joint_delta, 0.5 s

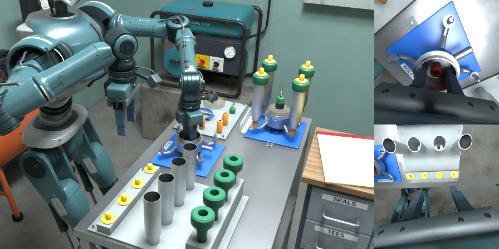R joints 111 78 -85 117 -73 110 -137, 347 -354 272, 1 1 -100, -2 -100 -1, 62. L joints 92 3 -107 79 95 -74 108, 457 -50 55, 1 0 -100, 55 -83 1, 38. Torso joints 449. Base. Camera 650 -1209 783, -15 86 -49, 98 18 2

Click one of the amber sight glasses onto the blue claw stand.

R500499500500500500501500 L543536537538526455495501 B500500500
